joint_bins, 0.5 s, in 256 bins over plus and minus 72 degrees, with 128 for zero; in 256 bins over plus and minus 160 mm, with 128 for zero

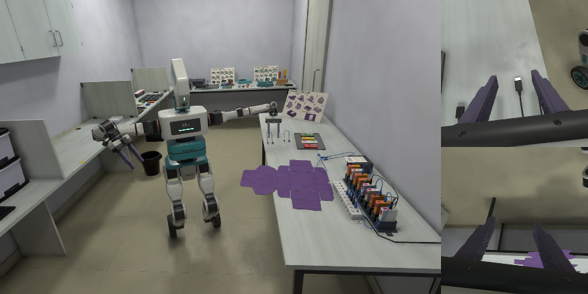R joints 112 86 -87 109 -63 82 152, 427 -329 212, 33 47 -82, -82 57 0, 70. L joints 105 135 -84 60 -72 103 -93, 37 711 65, 52 -23 -82, -39 -92 1, 62. Torso joints 243. Base. Camera 1809 -203 860, -88 23 -40, 28 96 -6

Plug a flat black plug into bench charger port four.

128 128 128 128 128 128 128 139 131 130 124 128 127 125 125 56 128 128 128 128
